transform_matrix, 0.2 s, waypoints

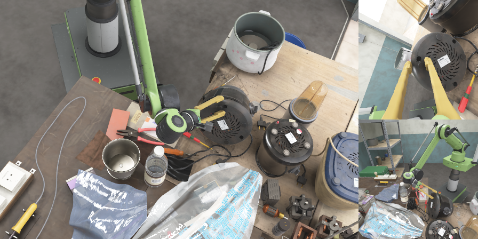R 851 238 202, -35 86 -38, 71 -2 -71, 37. Camera 1504 -280 1429, -45 25 -86, 31 94 12
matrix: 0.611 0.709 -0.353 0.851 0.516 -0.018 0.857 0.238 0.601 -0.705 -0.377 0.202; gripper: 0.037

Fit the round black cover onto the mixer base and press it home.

matrix: 0.609 0.710 -0.354 0.851 0.516 -0.016 0.856 0.239 0.602 -0.704 -0.376 0.202; gripper: 0.027
